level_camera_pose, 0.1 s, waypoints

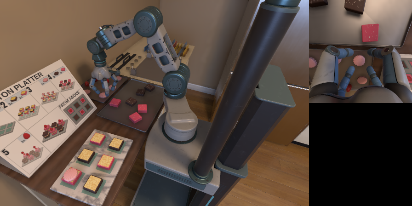R -255 581 768, 1 100 -1, -90 0 -43, 61, tips 0 -40 157, 40 0 157, 0 40 157, -39 0 157. Base. Camera 645, 3 66 75, 100 -5 0
R436645442501600499410500457061t500500500i500500500m500500500r500500500 B500500500

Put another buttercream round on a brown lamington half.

R430648446500600501409500459061t500501500m500499500
